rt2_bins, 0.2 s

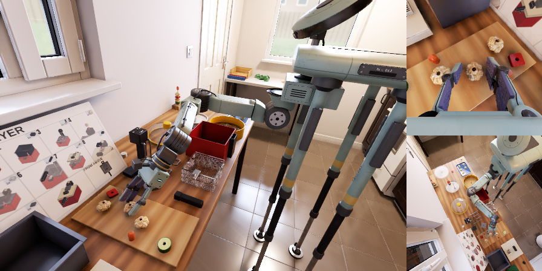R 592 584 44, 36 56 -74, 84 -54 0, 51. Base. Camera 248 925 546, 29 -83 -48, -93 -37 7

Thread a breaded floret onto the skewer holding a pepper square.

0 128 128 127 128 128 128 147 128 128 128
